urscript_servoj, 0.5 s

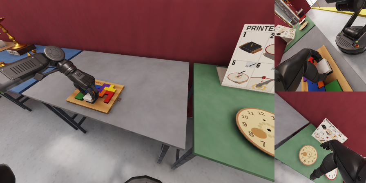R joints 31 114 32 115 -66 89 -145, 366 -344 1093, 0 0 -100, 100 0 0, 96, tips 15 -12 123, 21 106 124, 4 106 125, -13 107 122, -28 104 102. L joints 124 75 -112 87 132 -85 -85, 457 392 814, -1 1 -100, 8 100 1, 44, tips 15 -14 124, 24 -74 125, 6 -73 125, -10 -42 56, -22 -41 51. Torso joints 130. Base. Head 17 33. Camera 203 27 1200, 64 25 -73, 29 -95 -7
servoj([0.5428, 1.9810, 0.5522, 2.0059, -1.1505, 1.5539, -2.5277]) # right
rq_move(0) # right
set_thumb([0.015, -0.012, 0.123]) # right
set_index([0.021, 0.106, 0.124]) # right
set_middle([0.004, 0.106, 0.125]) # right
set_ring([-0.013, 0.107, 0.122]) # right
set_little([-0.028, 0.104, 0.102]) # right
servoj([2.1714, 1.3035, -1.9527, 1.5256, 2.3005, -1.4752, -1.4886]) # left
rq_move(138) # left
set_thumb([0.015, -0.014, 0.124]) # left
set_index([0.024, -0.074, 0.125]) # left
set_middle([0.006, -0.073, 0.125]) # left
set_ring([-0.010, -0.042, 0.056]) # left
set_little([-0.022, -0.041, 0.051]) # left
set_torso([0.130])
set_base([0.000, 0.000, 0.0000])
set_head([0.3016, 0.5803])

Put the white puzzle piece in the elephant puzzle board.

servoj([2.1473, 1.3151, -1.9515, 1.5382, 2.2902, -1.4363, -1.5132]) # left
rq_move(177) # left
set_thumb([0.015, -0.033, 0.121]) # left
set_index([0.023, -0.065, 0.124]) # left
set_middle([0.006, -0.062, 0.122]) # left
set_little([-0.021, -0.041, 0.051]) # left
